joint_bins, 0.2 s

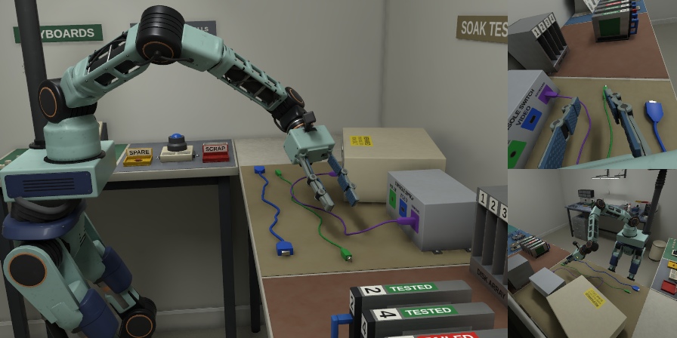R joints -137 -62 -126 93 68 -78 122, 642 -281 99, 29 -75 -60, -93 -36 0, 52. Torso joints 380. Camera 387 -1313 481, 7 96 -28, 100 -8 -3

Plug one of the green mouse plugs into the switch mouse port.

117 114 126 100 143 109 134 96 129
